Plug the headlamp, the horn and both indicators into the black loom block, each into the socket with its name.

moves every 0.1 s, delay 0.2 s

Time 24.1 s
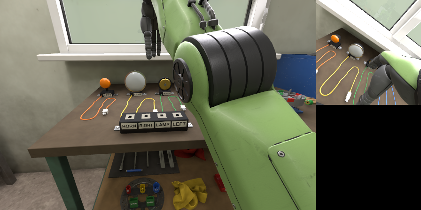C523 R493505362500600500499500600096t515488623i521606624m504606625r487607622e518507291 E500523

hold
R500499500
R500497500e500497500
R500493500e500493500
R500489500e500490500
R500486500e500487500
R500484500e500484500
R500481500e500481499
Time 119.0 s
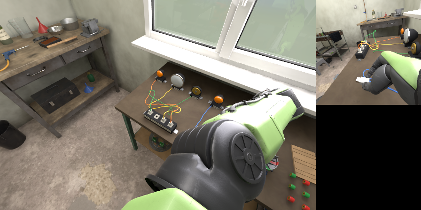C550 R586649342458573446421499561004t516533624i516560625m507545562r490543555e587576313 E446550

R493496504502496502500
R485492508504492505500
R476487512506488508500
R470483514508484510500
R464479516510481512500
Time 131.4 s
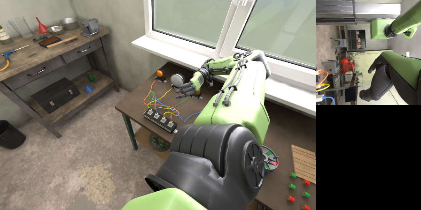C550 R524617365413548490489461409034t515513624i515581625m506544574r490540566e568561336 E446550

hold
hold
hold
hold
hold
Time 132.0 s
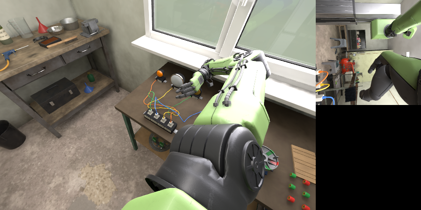C550 R524617365413548490489461409034t515513624i515581625m506544574r490540566e568561336 E446550

done
